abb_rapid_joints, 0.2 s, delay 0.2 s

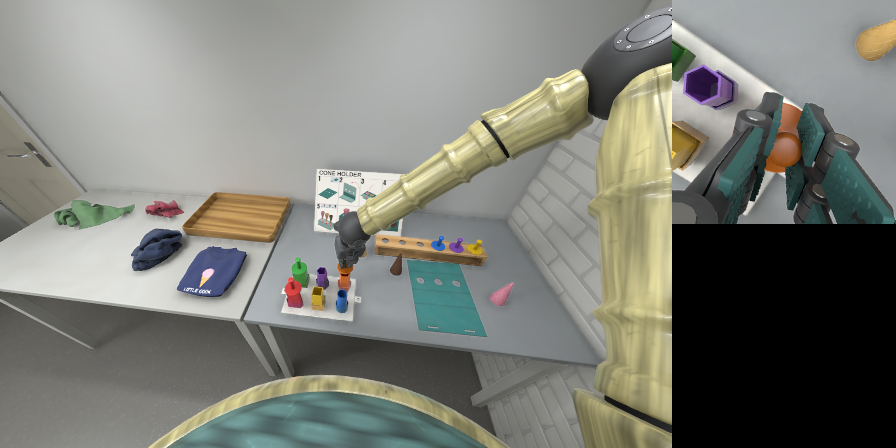R joints 125 13 43 123 -104 -40 92, 625 45 972, 33 11 -94, 32 -95 0, 15. Torso joints 714. Base. Camera 133 11 1570, 74 10 -66, 13 -99 0
MoveAbsJ [124.9,13.2,43.3,123.2,-104.3,-39.9,92.5], vmax, fine, tool0;
g_MoveTo 14.8;
Set_torso [713.5];
Set_base [0.0,0.0,0.0];

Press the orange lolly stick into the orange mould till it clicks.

MoveAbsJ [122.1,12.3,42.2,122.6,-109.0,-39.7,96.0], vmax, fine, tool0;
g_MoveTo 0.0;
Set_base [0.1,0.0,0.0];
